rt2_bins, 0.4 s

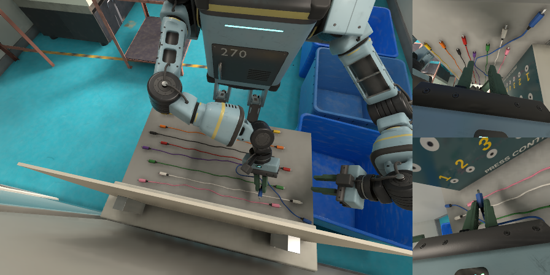R 516 125 90, 59 24 -77, -12 -92 -38, 13. L 476 295 134, -13 -56 -82, 98 -22 0, 30. Base. Camera 675 -15 765, -42 -12 -90, -21 98 -3

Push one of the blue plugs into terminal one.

0 150 177 118 150 122 145 255 128 128 128 128 128 128 185 128 128 128
